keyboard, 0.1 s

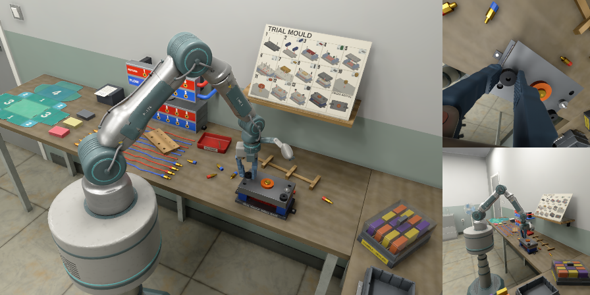R 144 942 1080, 8 100 -1, 98 -8 -17, 29. Camera 1059, 1 60 80, 100 -2 0

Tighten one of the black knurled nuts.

> a1 s1 e6 x11
